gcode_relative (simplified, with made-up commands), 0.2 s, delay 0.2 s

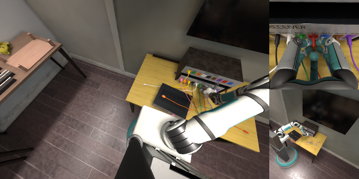R 617 -308 811, 72 1 -69, -55 -59 -58, 22, tips 0 -22 146, 21 -7 146, 9 11 146, 12 -17 93, -14 -5 146. Base. Camera -1 207 1638, 39 16 -91, 37 -93 0

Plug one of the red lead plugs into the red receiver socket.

G91 G1 X0.0 Y0.0 Z0.0 A0.0 B0.0 C0.0 S17.3
M100 (middle) -4.4 -3.8 -4.5
M100 (little) 5.5 2.7 -5.3
